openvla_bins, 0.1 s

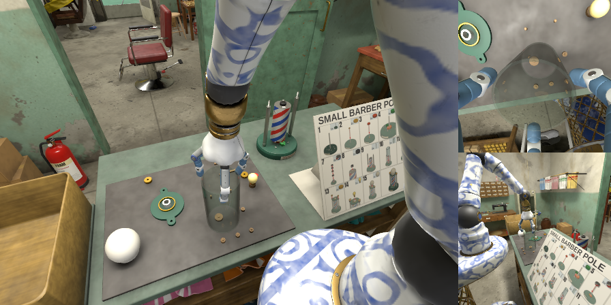R -19 65 550, -6 72 69, 92 31 -25, 88, tips 0 -55 147, 45 25 147, -44 24 147. Base. Camera 589, -1 -75 -66

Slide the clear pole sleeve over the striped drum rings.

128 125 126 128 129 129 132 128 128 128 128 128 128 128 128 128 128 128 128
